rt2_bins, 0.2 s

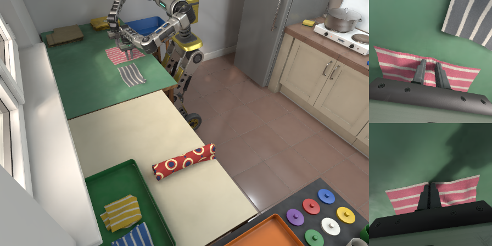R 400 -249 14, 0 0 -100, -100 -7 0, 3. L 382 -33 15, 0 0 -100, 100 7 0, 22. Base. Camera 765 1511 919, -33 -61 -72, -88 48 0

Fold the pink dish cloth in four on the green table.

0 128 128 128 128 128 128 241 128 128 127 129 129 128 216 128 128 128
